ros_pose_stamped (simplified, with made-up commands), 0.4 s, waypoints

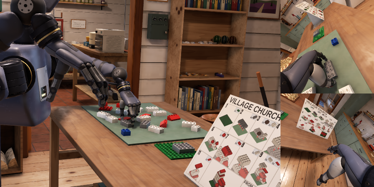R 331 -500 1109, 0 0 -100, 100 0 0, 96, tips 15 -12 123, 21 106 124, 4 106 125, -13 107 122, -28 104 102. L 410 347 833, 0 0 -100, -60 80 0, 47, tips 15 -5 124, 15 -90 125, 6 -44 74, -10 -40 66, -21 -39 59. Base. Camera 485 -1348 1295, -1 98 -19, 100 2 5
right_pose: {position: {x: 0.3306, y: -0.5003, z: 1.1085}, orientation: {x: -0.707, y: -0.707, z: 0.000, w: 0.000}}
right_gripper: {position: 0.0960}
right_thumb: {thumb_x: 0.0150, thumb_y: -0.0121, thumb_z: 0.1231}
right_index: {index_x: 0.0211, index_y: 0.1057, index_z: 0.1242}
right_middle: {middle_x: 0.0040, middle_y: 0.1063, middle_z: 0.1253}
right_ring: {ring_x: -0.0125, ring_y: 0.1067, ring_z: 0.1216}
right_little: {little_x: -0.0281, little_y: 0.1044, little_z: 0.1022}
left_pose: {position: {x: 0.4102, y: 0.3470, z: 0.8327}, orientation: {x: 0.318, y: -0.948, z: -0.001, w: 0.001}}
left_gripper: {position: 0.0471}
left_thumb: {thumb_x: 0.0152, thumb_y: -0.0046, thumb_z: 0.1242}
left_index: {index_x: 0.0154, index_y: -0.0898, index_z: 0.1253}
left_middle: {middle_x: 0.0063, middle_y: -0.0436, middle_z: 0.0744}
left_ring: {ring_x: -0.0097, ring_y: -0.0400, ring_z: 0.0659}
left_little: {little_x: -0.0215, little_y: -0.0388, little_z: 0.0593}
base: {forward: 0.0000, left: 0.0000, turn_left: 0.000}

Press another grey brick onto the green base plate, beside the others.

right_pose: {position: {x: 0.3303, y: -0.5006, z: 1.1085}, orientation: {x: -0.707, y: -0.707, z: 0.000, w: 0.000}}
left_pose: {position: {x: 0.4104, y: 0.3469, z: 0.8268}, orientation: {x: 0.318, y: -0.948, z: -0.001, w: 0.000}}
left_gripper: {position: 0.0243}
left_thumb: {thumb_x: 0.0162, thumb_y: -0.0250, thumb_z: 0.1227}
left_index: {index_x: 0.0164, index_y: -0.0688, index_z: 0.1238}
left_middle: {middle_x: 0.0063, middle_y: -0.0436, middle_z: 0.0729}
left_ring: {ring_x: -0.0098, ring_y: -0.0402, ring_z: 0.0657}
left_little: {little_x: -0.0214, little_y: -0.0393, little_z: 0.0583}
base: {forward: -0.0001, left: 0.0000, turn_left: 0.000}
